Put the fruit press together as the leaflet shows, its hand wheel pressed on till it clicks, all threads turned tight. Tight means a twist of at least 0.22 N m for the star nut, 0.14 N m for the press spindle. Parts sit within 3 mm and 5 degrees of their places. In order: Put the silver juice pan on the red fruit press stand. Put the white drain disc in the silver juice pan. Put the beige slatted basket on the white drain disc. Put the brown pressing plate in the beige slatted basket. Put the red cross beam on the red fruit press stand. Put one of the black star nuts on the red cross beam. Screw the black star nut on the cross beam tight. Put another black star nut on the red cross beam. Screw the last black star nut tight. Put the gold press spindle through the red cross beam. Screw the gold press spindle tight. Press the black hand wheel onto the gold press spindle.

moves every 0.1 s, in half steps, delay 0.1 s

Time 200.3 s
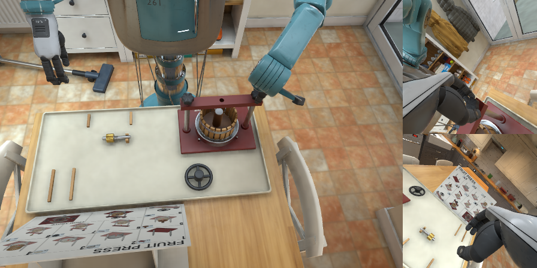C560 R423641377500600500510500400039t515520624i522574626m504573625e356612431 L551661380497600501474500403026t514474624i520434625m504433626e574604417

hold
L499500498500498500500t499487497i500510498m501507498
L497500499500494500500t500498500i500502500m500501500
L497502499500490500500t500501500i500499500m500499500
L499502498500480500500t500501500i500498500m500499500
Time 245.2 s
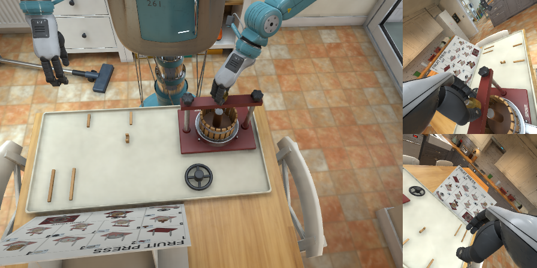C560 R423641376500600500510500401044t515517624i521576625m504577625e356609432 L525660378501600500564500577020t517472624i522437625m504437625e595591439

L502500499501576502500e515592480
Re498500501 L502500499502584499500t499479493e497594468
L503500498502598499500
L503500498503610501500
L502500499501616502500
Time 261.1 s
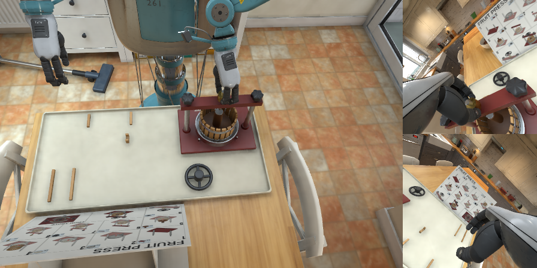C560 R423641376500600500510500401044t515517624i521576625m504577625e356609432 L525661377501600500470500595021t516472624i521437625m504437625e579585428

L503502501498602501500
L503500501498588501500e543520534
L502500499501578502500e530528519
L503500498501574502500e530550509
L503500498501574502500e527572496
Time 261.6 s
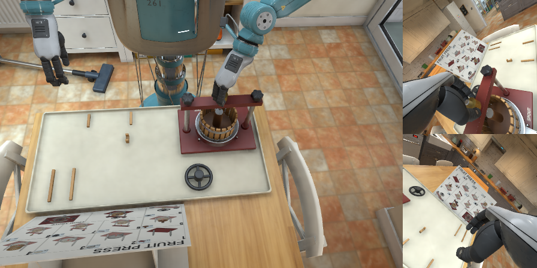C560 R423641376500600500510500401044t515517624i521576625m504577625e356609432 L525661378501600500554500584020t516472624i521436625m504437625e594591438

L502500496500576500500t500478493i500515495m501508497e516584484
Re499502498 L501500497500580500500e505592475
L503500498501592502500e487592463
Re498494504 L503502498503606501500
L502502499503614501500
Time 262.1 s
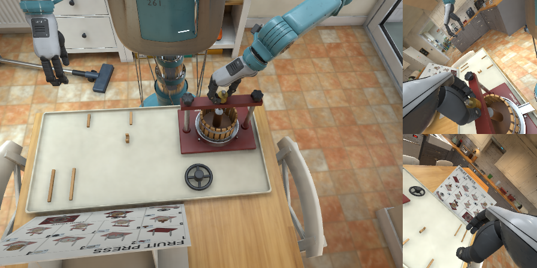C560 R423641376500600500510500401044t515517624i521576625m504577625e356610432 L525661378501600499596500528020t516472624i522436625m504437625e597612434

L502500499502618499500
L502502499500620500500
L501502497502620499500e397494435
L501500497502620499500
L499500498502620499500e396470455
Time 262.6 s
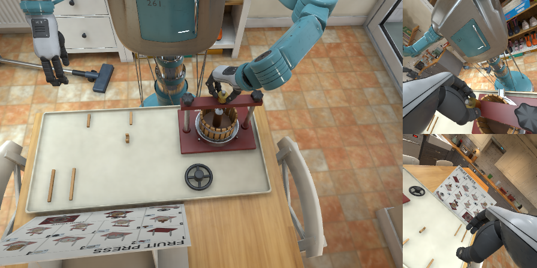C560 R423641376500600500510500401044t515517624i521576625m504577625e356609432 L525661378500600499572500430020t516472624i522436625m504436625e578617417

L499502498502618499500e408448471
L499500498501610497500e423446483
L500500500501572497500
L500500500
hold
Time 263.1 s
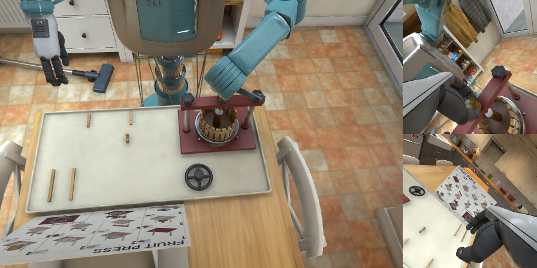C560 R423641376500600500510500401044t515517624i521576625m504577625e356609432 L525662378500600500486500401020t516472624i522437625m504437625e558608410

hold
hold
Lt500489497i499507498m500504498
L500500500500496500500t499500500i500501500m500501500
L500500500500492500500t500501500i500499500m500499500
L500500500500480500500t500501500i500498500m500498500e506494501
